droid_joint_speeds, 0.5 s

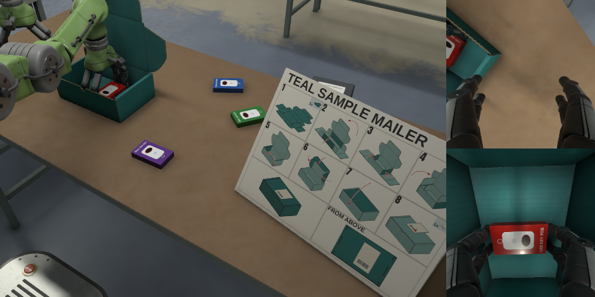R joints -24 8 51 35 141 116 -16, 534 1 798, 0 0 -100, -100 -1 0, 90, tips 18 -55 147, 18 51 147, -18 51 147, -18 -55 146. L joints 0 -30 85 57 61 -148 11, 453 200 904, 0 -1 -100, -65 76 0, 126, tips 19 73 147, 18 -73 147, -18 -73 147, -18 73 147. Torso joints 697. Base. Camera -156 -833 1494, 63 39 -67, 53 -85 0

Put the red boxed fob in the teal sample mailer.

[0.00, 0.00, 0.00, 0.00, 0.00, 0.00, 0.00, 0.17, 0.000, -0.011, 0.000, 0.000, 0.019, 0.000, 0.000, 0.019, 0.000, 0.000, -0.017, 0.000, 0.00, 0.00, 0.00, 0.00, 0.00, 0.00, 0.00, 0.00, 0.000, 0.000, 0.000, 0.000, 0.000, 0.000, 0.000, 0.000, 0.000, 0.000, 0.000, 0.000, 0.000, 0.000, 0.000, 0.000]
